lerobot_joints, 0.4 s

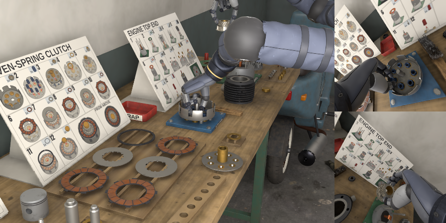R joints 86 57 -55 96 69 -91 32, 585 -331 264, 0 0 -100, 100 -1 0, 38, tips 15 20 124, 24 72 125, 6 73 125, -10 43 56, -22 42 51. L joints 100 23 -112 102 57 -70 96, 573 52 47, 0 -1 -100, -99 -11 0, 4, tips 15 -32 125, 16 -58 126, 7 -45 66, -10 -42 59, -21 -41 53. Torso joints 637. Base. Camera 221 1205 532, 33 -87 -37, -93 -36 0
{"right_j1.pos": 86.4, "right_j2.pos": 57.3, "right_j3.pos": -55.2, "right_j4.pos": 96.1, "right_j5.pos": 69.3, "right_j6.pos": -91.4, "right_j7.pos": 32.3, "right_grip.pos": 40, "right_thumb_x.pos": 15.4, "right_thumb_y.pos": 19.5, "right_thumb_z.pos": 124.1, "right_index_x.pos": 23.5, "right_index_y.pos": 72.2, "right_index_z.pos": 125.3, "right_middle_x.pos": 5.6, "right_middle_y.pos": 73.2, "right_middle_z.pos": 125.2, "right_ring_x.pos": -10.3, "right_ring_y.pos": 42.9, "right_ring_z.pos": 55.9, "right_little_x.pos": -22.0, "right_little_y.pos": 42.0, "right_little_z.pos": 50.9, "left_j1.pos": 100.1, "left_j2.pos": 22.9, "left_j3.pos": -112.0, "left_j4.pos": 101.7, "left_j5.pos": 56.6, "left_j6.pos": -69.7, "left_j7.pos": 96.2, "left_grip.pos": 4, "left_thumb_x.pos": 15.1, "left_thumb_y.pos": -32.4, "left_thumb_z.pos": 124.8, "left_index_x.pos": 15.8, "left_index_y.pos": -58.4, "left_index_z.pos": 125.5, "left_middle_x.pos": 6.8, "left_middle_y.pos": -44.7, "left_middle_z.pos": 65.9, "left_ring_x.pos": -10.0, "left_ring_y.pos": -42.2, "left_ring_z.pos": 58.7, "left_little_x.pos": -21.2, "left_little_y.pos": -41.0, "left_little_z.pos": 53.3, "t1.pos": 636.5, "forward.pos": 0.0, "left.pos": 0.0, "turn_left.pos": 0.0}

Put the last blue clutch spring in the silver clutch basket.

{"right_j1.pos": 86.5, "right_j2.pos": 57.3, "right_j3.pos": -55.2, "right_j4.pos": 96.1, "right_j5.pos": 69.3, "right_j6.pos": -91.6, "right_j7.pos": 32.3, "right_grip.pos": 25, "right_thumb_x.pos": 16.4, "right_thumb_y.pos": 47.5, "right_thumb_z.pos": 116.1, "right_index_x.pos": 22.0, "right_index_y.pos": 58.4, "right_index_z.pos": 122.0, "right_middle_x.pos": 5.8, "right_middle_y.pos": 60.1, "right_middle_z.pos": 120.3, "right_ring_x.pos": -10.6, "right_ring_y.pos": 42.4, "right_ring_z.pos": 55.6, "right_little_x.pos": -21.3, "right_little_y.pos": 41.2, "right_little_z.pos": 51.7, "left_j1.pos": 100.0, "left_j2.pos": 22.9, "left_j3.pos": -112.0, "left_j4.pos": 101.7, "left_j5.pos": 56.6, "left_j6.pos": -69.7, "left_j7.pos": 96.2, "left_grip.pos": 6, "left_thumb_x.pos": 15.2, "left_thumb_y.pos": -30.9, "left_thumb_z.pos": 124.6, "left_index_x.pos": 16.0, "left_index_y.pos": -60.3, "left_index_z.pos": 125.2, "left_middle_x.pos": 6.8, "left_middle_y.pos": -45.3, "left_middle_z.pos": 65.8, "left_ring_x.pos": -10.2, "left_ring_y.pos": -42.1, "left_ring_z.pos": 58.0, "left_little_x.pos": -21.1, "left_little_y.pos": -40.8, "left_little_z.pos": 52.7, "t1.pos": 636.6, "forward.pos": 0.0, "left.pos": 0.0, "turn_left.pos": 0.0}
